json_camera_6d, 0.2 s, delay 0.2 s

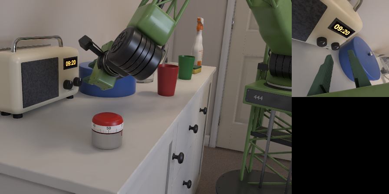R -160 -65 830, -57 11 82, 27 -91 31, 35. Camera 255, 6 -96 -26
{"arm": {"position": [-0.160, -0.065, 0.830], "rotation": [-0.777, -0.401, -0.484, 0.274, -0.909, 0.313], "gripper": 0.035}}

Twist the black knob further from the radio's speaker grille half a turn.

{"arm": {"position": [-0.186, -0.046, 0.863], "rotation": [-0.777, -0.402, -0.484, 0.275, -0.909, 0.314], "gripper": 0.035}}
